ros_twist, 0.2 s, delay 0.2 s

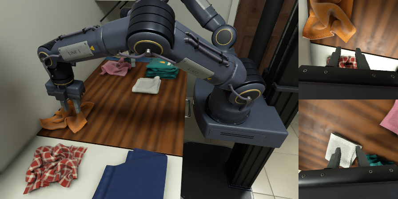R 502 -97 938, 1 7 -100, 45 -89 -6, 35. L 626 280 926, 11 -6 -99, -99 -9 -10, 34. Base. Camera 229 719 1349, 18 -78 -61, -98 -21 -3

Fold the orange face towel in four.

right_twist: {linear: {x: 0.063, y: 0.112, z: 0.001}, angular: {x: -0.08, y: -0.17, z: 0.55}}
right_gripper: {position: 0.035}
left_twist: {linear: {x: 0.014, y: -0.001, z: -0.038}, angular: {x: 0.02, y: -0.01, z: -0.34}}
left_gripper: {position: 0.034}
cmd_vel: {linear: {x: 0.000, y: 0.000}, angular: {z: 0.00}}
